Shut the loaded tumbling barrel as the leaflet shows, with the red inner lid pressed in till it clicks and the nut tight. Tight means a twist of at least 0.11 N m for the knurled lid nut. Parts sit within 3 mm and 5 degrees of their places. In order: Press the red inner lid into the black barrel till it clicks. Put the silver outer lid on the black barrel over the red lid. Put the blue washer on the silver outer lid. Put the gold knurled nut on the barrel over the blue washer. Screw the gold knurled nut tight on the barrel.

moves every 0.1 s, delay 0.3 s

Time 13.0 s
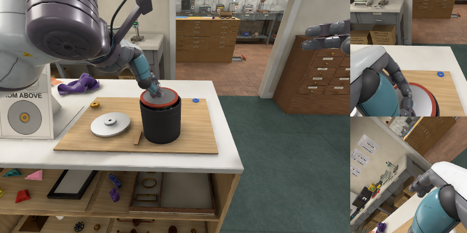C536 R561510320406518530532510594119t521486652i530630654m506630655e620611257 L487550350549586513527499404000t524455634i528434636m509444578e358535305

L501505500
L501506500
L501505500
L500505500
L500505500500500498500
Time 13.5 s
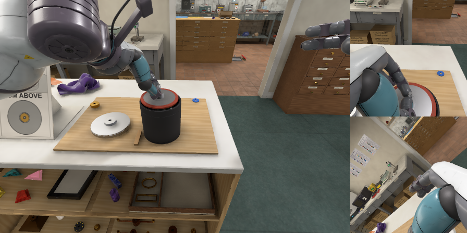C536 R561510320406518530532510594119t521486652i530630654m506630655e620611257 L487551350548586513527499404000t524455634i528434636m509444578e358536305

L499505500500500497500
L498505500500500497500t504479488e494501493
L499506500500500497500e493501493
L499506500
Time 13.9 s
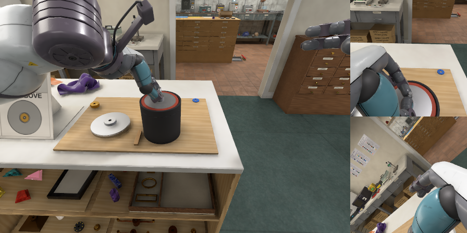C536 R561510320406518530532510594119t521486652i530630654m506630655e620611257 L487553350549586513527499404000t524455634i528434636m509444578e357537304

L499506500
L499504500
hold
L500500500
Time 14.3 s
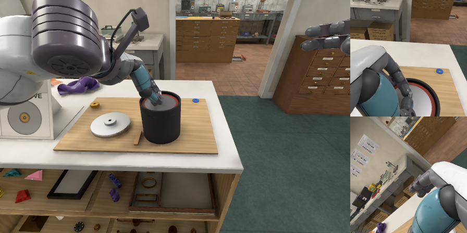C536 R561511320406518530532510594119t521486652i530630654m506630655e620611257 L487555350552584513527498404000t524455634i528434636m509444578e355538302

hold
hold
hold
hold
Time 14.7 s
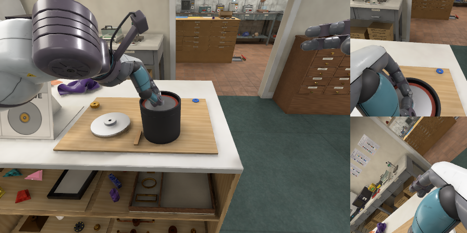C536 R561511320406518530532510594119t521486652i530630654m506630655e620611257 L487556350553584513527498404000t524455634i528434636m509444578e355538302

hold
L499501500
L499503500
L499505500
L499507500
L500509500
L500511500
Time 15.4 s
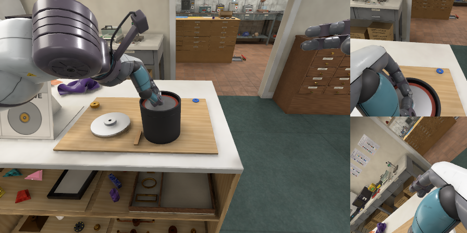C536 R561510320406518530532510594119t521486652i530630654m506630655e620611257 L487556350553584513527498404000t524455634i528434636m509444578e355538302

L500512500
L500500501500500500500
L500500501
hold
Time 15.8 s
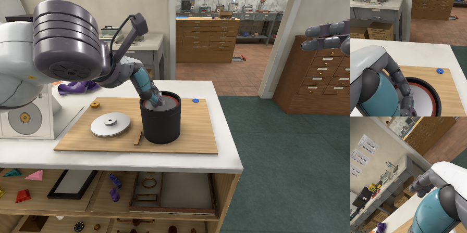C536 R561510320406518530532510594119t521486652i530630654m506630655e620611257 L487556350553584514527498404000t526455633i528434635m509444578e354539302

hold
hold
hold
L500500500499500500500t501482490i503517489
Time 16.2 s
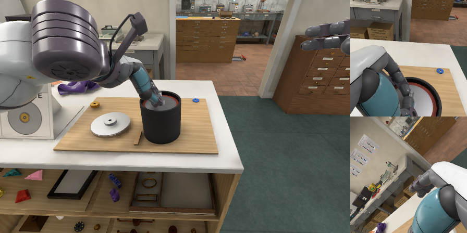C536 R561510320406518530532510594119t521486652i530630654m506630655e620611257 L487556350553584514527498404000t526455634i528435636m509444578e354539301

Lt500492496i501507496
L501500500t500501500i499500500
L501499500500500501500i500499500
L501494500499500504500t500501500
L502488500498500509500t500502500i500498500
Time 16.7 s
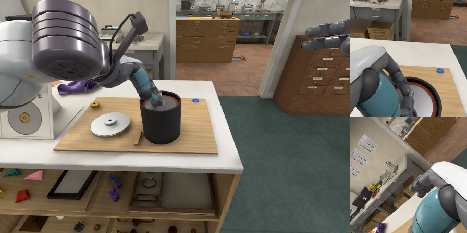C536 R561510320406518530532510594119t521486652i530630654m506630655e620611257 L487556350553584513527498404000t526455634i528434636m509444578e354539302

L503483500497500514500t500503500i500497500
L504482499496501518500t500506500i499493500m500501503
L504483498495501519500t499508500i498489500m500502508
L503485497495500520500t499509500i498488499m500502509e534471526
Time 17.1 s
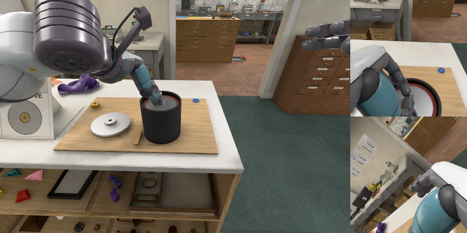C536 R561510320406518530532510594119t521486652i530630654m506630655e620611257 L487554350548587512528498404000t526456634i528433636m509444578e358537305

L502487496495500520500t499510500i499489499m500501509e534465522
L502487496495500520500t499510500i499490499m500500506e530460516
L502488496496500517500t499510502i499490500e527459510
L502492497496500514500t500506501m500499502e519463505
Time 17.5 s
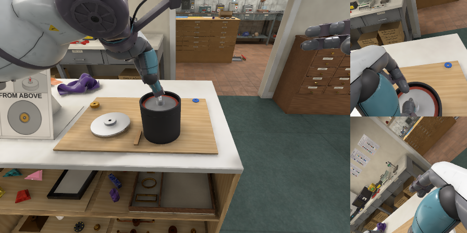C536 R561510320406518530532510594119t521486652i530630654m506630655e620611257 L487548349526596506527499404011t525465634i526422636m509446586e370527315

L501495499498500508500t500502499e510476501
Lt500499498m500500501
L499500500
hold
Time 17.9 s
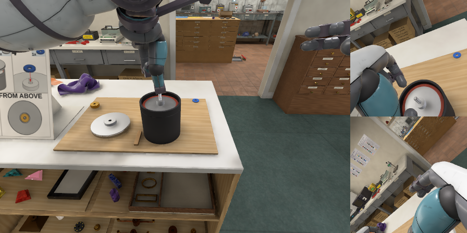C536 R561511321406518530532510594119t521486652i530630654m506630655e620612257 L487544347503600500527500404029t524476635i525409635m509446592e380512319

hold
L492499501504498499500e489495492
L482499502508496498500e480489483
L471498502512494497500e471493477
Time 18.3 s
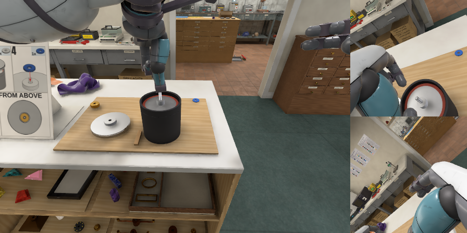C536 R561510320406518530532510594119t521486652i530630654m506630655e620611257 L487543347500600500527500404028t524475633i525408635m508446593e381509319

L467499501515493497500
L466503502516492497500
L467507504515492497500
L466514506508492498500
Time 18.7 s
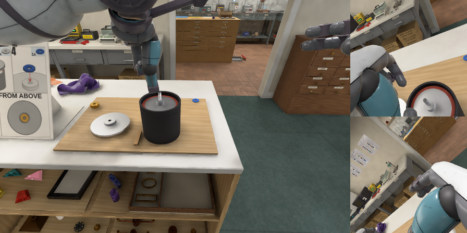C536 R561511320406518530532510594119t521486652i530630654m506630655e620611257 L480543348502600509532508406028t524475633i525408635m508446593e374507314

L464521507500493500500
L464530508493493501500
L466537509489493502500e482516485
L468542509487493502500e485516487
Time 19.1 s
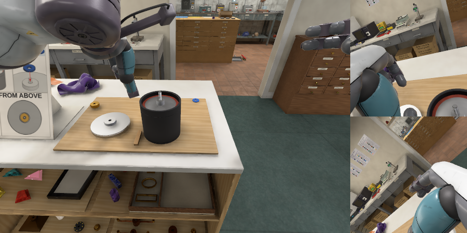C536 R561510320406518530532510594119t521486652i530630654m506630655e620611257 L467545350504596528542524413028t524475633i525408635m508446593e362513306

L470541508487493502500e486514488
L474537506489494502500
L480527505492496501500
L489516503495498501500
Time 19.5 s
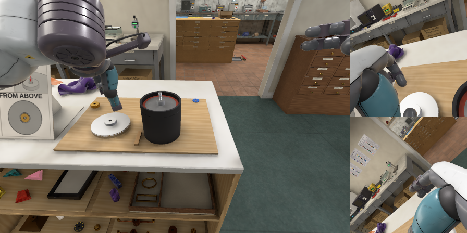C536 R561511320406518530532510594119t521486652i530630654m506630655e620611257 L453559353500599516550514415028t524475633i525408635m508446593e354520299

L496506501498499500500
hold
hold
hold
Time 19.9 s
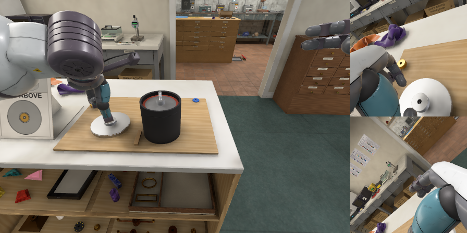C536 R561510320406518530532510594119t521486652i530630654m506630655e620611257 L444571354498600503556504417028t524475633i525408635m508446593e351524296

L501508504
L502516507
L501522507
L501522505
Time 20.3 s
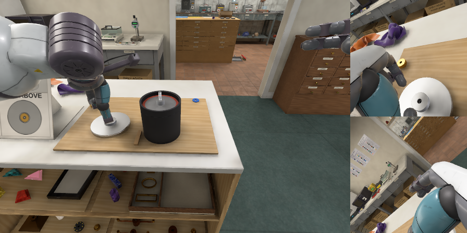C536 R561510320406518530532510594119t521486652i530630654m506630655e620611257 L444571354498600503556503417028t524475633i525408635m508446593e351525296

L500518502
L500513500
L500506500
hold
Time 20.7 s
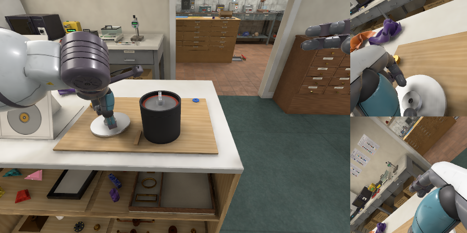C536 R561510320406518530532510594119t521486652i530630654m506630655e620611257 L445579357498600503556503417028t524475633i525408635m508446593e351527297

hold
L500501500
hold
Lt500497500i500503500
L500502500t500495500i500505500
hold
Lt500501500i500505500
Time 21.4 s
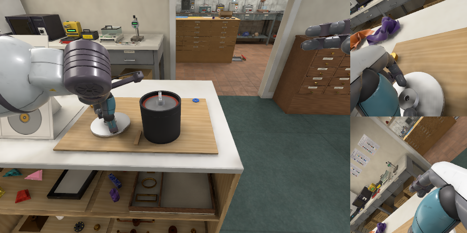C536 R561510320406518530532510594119t521486652i530630654m506630655e620611257 L445582357498600503556503417028t524475633i525408635m508446593e351529297

Li500505500
Li500505500
Li500504501
Lt500501501i500504501
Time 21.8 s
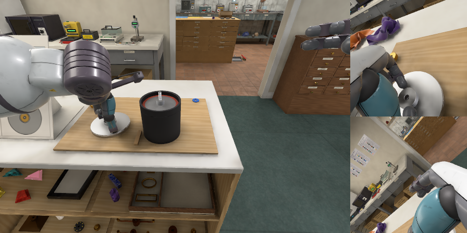C536 R561510320406518530532510594119t521486652i530630654m506630655e620611257 L445582357498600503556503417023t524473633i525414635m508446593e351529297

Li500500501
Lt500497500i500502499m500500499
Lt501494499i501504498m500500496
Lt501493498i501507497
Lm500500496
Lt500494498i501509497m500500496
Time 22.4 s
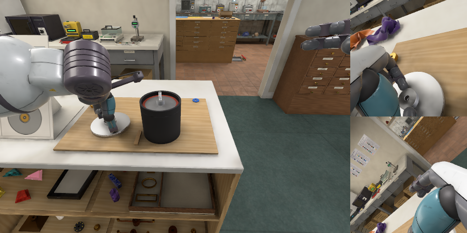C536 R561510320406518530532510594119t521486652i530630654m506630655e620611257 L445582357498600503556503417021t524473633i526419635m509446592e351529297

Lm500500496
L500501501m500500496
L500498501
L500492501m500500496
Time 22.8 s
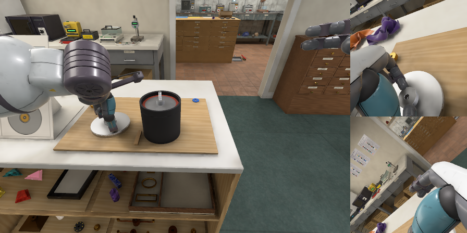C536 R561510320406518530532510594119t521486652i530630654m506630655e620611257 L445582357498600503556503417018t525470633i526418635m509446586e351529297

L503476500500502500500e502488501
L508459498500504500500m500500497e503482501
L512445497500506500500m500499498e506477503
L514443496500507501500e509479506
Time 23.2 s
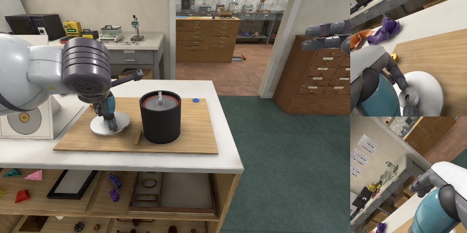C536 R561510320406518530532510594119t521486652i530630654m506630655e620611257 L445580357498600503556503417018t525469634i526418636m509445582e351528297

L520442496500508500500e512475508
L527448494500509500500
L538459491500509500500
L549471489500510500500
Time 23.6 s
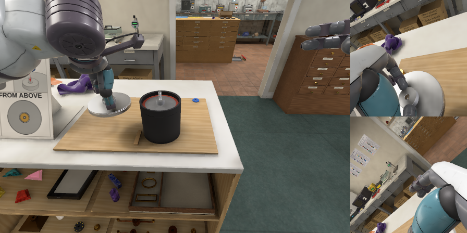C536 R561510320406518530532510594119t521486652i530630654m506630655e620611257 L450559356498600503548504413018t525469634i526418636m509445579e353521298

L556487488499510500500e538481529
L557497489500509500500e540484529
L550501490500507500500e538486525
L539501491500505500500
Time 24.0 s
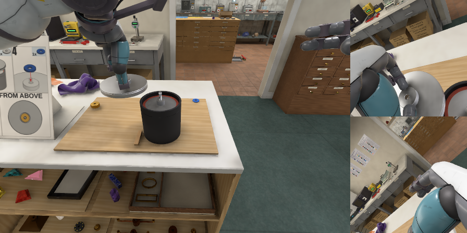C536 R561511321406518530532510594119t521486652i530630654m506630655e620611257 L466544352499600504536504407018t525469634i526418636m509445579e363512306

L522500495500503499500
hold
hold
hold
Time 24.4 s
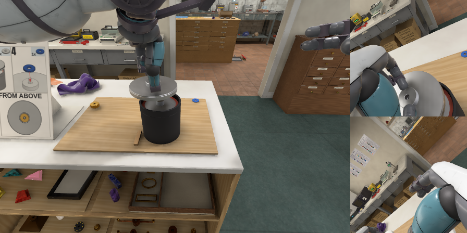C536 R561511320406518530532510594119t521486652i530630654m506630655e620611257 L485544348498600504528504404018t525469634i526418636m509445579e378506316

hold
L504502502503500502500
L506505504505500504500
L505508504504500504500
